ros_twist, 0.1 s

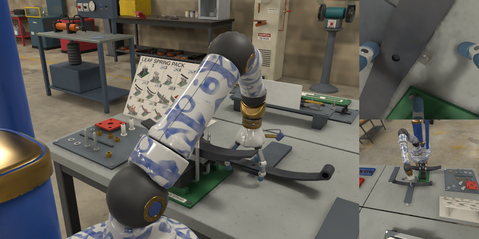R 586 28 888, 0 0 -100, -100 -2 0, 110, tips 0 -64 146, 54 31 147, -54 29 146. Base. Camera -291 -373 1441, 73 57 -38, 61 -79 -2

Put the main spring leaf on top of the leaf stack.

twist: {linear: {x: -0.008, y: -0.002, z: -0.001}, angular: {x: 0.02, y: -0.01, z: 0.00}}
gripper: {position: 0.092}
thumb: {thumb_x: 0.000, thumb_y: -0.014, thumb_z: -0.001}
index: {index_x: 0.000, index_y: 0.000, index_z: 0.000}
middle: {middle_x: 0.019, middle_y: -0.012, middle_z: -0.001}
cmd_vel: {linear: {x: 0.000, y: 0.000}, angular: {z: 0.00}}
